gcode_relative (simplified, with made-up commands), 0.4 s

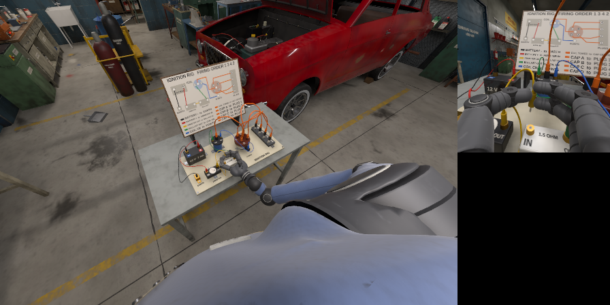R 654 -261 958, 97 25 -1, 25 -97 1, 1, tips 0 -14 158, 15 8 159, -15 11 160. Base. Camera 122 -40 1722, 56 -26 -79, -43 -90 0

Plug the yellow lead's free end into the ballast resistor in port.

G91 G1 X-0.3 Y0.6 Z-1.5 A0.1 B0.0 C-0.2 S0.0
